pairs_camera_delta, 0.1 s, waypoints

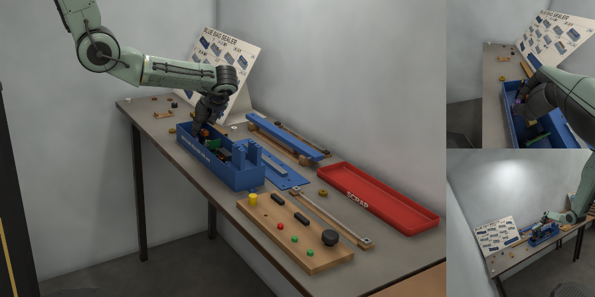R -86 -60 1519, -38 81 45, 13 -43 89, 0, tips 20 43 148, 22 70 150, 8 54 76, -14 51 68. Base. Camera 671, 2 -90 -43

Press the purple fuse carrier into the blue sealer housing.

position x=+0 y=+1 z=+1 rotation rx=-0.1 ry=+0.0 rz=+0.0 grip=+1 thumb thumb_x=+1 thumb_y=+10 thumb_z=-3 index index_x=+1 index_y=-10 index_z=-3 middle middle_x=+0 middle_y=+0 middle_z=+0 ring ring_x=+0 ring_y=+0 ring_z=+1 | base forward=-1 left=+0 turn_left=+0.0
